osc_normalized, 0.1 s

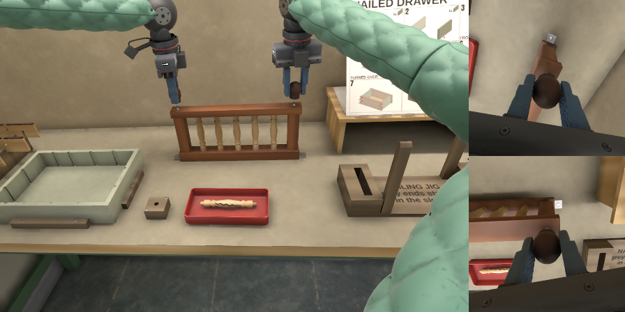R 915 -220 1014, 0 0 -100, 35 -94 0, 31. L 860 96 1011, 0 0 -100, 94 33 0, 31. Camera 155 -271 1360, 77 24 -59, 24 -97 -7

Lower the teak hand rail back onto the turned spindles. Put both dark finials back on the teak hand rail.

[0.003, 0.000, -0.022, 0.000, 0.000, 0.000, 0.63, 0.000, 0.001, -0.023, 0.000, 0.000, 0.000, 0.63]
